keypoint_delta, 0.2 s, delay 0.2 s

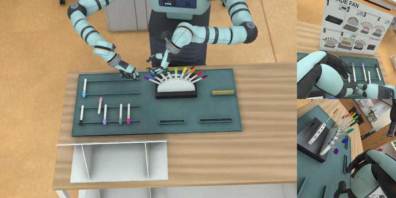R -165 1453 1125, 6 99 -13, 93 -11 -35, 12, tips 14 21 90, 14 56 91, 5 37 62. L -73 1323 1100, -86 46 20, -10 -54 83, 20, tips 13 -23 104, 20 -56 105, 5 -55 105. Base. Camera 1605, -5 82 57, 100 6 0

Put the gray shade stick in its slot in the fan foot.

R469548451491494470485498484t500501500i500497500m500500499 L500500500501503496500498504t500500500i500500500 B500500500
